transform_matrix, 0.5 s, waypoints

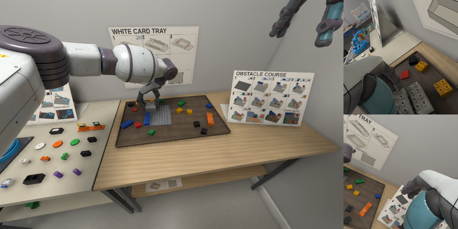R 600 -296 468, 0 0 -100, 100 0 0, 119, tips 21 -14 152, 30 130 154, 6 130 155. L 842 161 71, 0 0 -100, 11 -99 0, 58, tips 21 -19 153, 30 -97 155, 5 -97 154. Base. Head 2 41. Camera 245 3 503, 75 2 -66, 3 -100 0
right matrix: 0.000 1.000 0.000 0.600 1.000 0.000 0.000 -0.296 0.000 0.000 -1.000 0.468; gripper: 0.119; thumb: 0.021 -0.014 0.152; index: 0.030 0.130 0.154; middle: 0.006 0.130 0.155
left matrix: 0.994 0.109 0.004 0.842 0.109 -0.994 0.004 0.161 0.004 -0.003 -1.000 0.071; gripper: 0.058; thumb: 0.021 -0.019 0.153; index: 0.030 -0.097 0.155; middle: 0.005 -0.097 0.154
base: 0.000 0.000 0.000
head: 0.032 0.720

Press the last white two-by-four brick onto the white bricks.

right matrix: 0.000 1.000 0.000 0.601 1.000 0.000 0.000 -0.296 0.000 0.000 -1.000 0.468
left matrix: 0.995 0.104 -0.002 0.851 0.104 -0.995 -0.002 0.163 -0.003 0.002 -1.000 0.060; gripper: 0.043; thumb: 0.022 -0.047 0.148; index: 0.029 -0.078 0.152; middle: 0.006 -0.087 0.152
